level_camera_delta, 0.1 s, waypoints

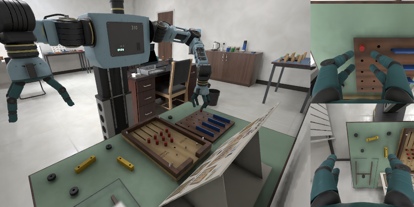R -316 177 384, 0 100 0, 74 0 67, 112, tips 19 -66 131, 19 66 131, -19 66 131, -19 -66 131. L 270 411 867, -1 100 0, 67 0 -74, 36, tips 18 26 131, 19 -26 131, -19 -25 131, -19 26 131. Base. Camera 1256, -1 41 91, 100 2 0

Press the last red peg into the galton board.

R500500499500500500500i500500500r500500500 L503507503500501499499t500500500i500500500m500500500r500500499 B501500500
